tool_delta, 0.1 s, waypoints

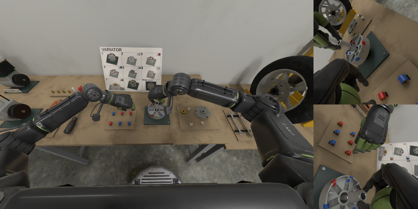R 2 445 367, 10 96 26, -94 1 33, 8, tips 15 32 124, 15 64 125, 6 45 63, -10 42 56, -22 42 51. L -163 498 358, 0 95 31, -100 1 -3, 16, tips 15 -25 124, 16 -69 125, 6 -43 75, -10 -40 66, -22 -39 60. Base. Head -1 51. Camera 1353, 0 78 62, 100 0 0

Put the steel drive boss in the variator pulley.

R507500524499498500492t501515495i502485495m500500500r500500500l501499500 L500500500499501498499t500500500i500500500m500500500r500500500l500500500 B500501500 E502499
